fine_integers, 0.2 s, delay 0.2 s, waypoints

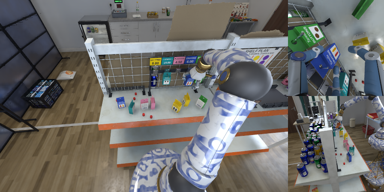R 588 -247 173, 38 -8 -92, -46 85 -27, 73, tips 0 -45 147, 38 22 146, -38 23 147. Base. Camera 19 142 682, 68 -8 -73, -11 -99 0
58792,-24748,17267,-7431,26784,-2610,7315,0,-4506,14698,3810,2226,14643,-3843,2252,14690,0,0,0

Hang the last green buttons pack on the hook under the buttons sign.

57591,-24714,17844,-7423,26842,-2567,7268,0,-4435,14734,3780,2247,14652,-3897,2147,14688,51,-28,1
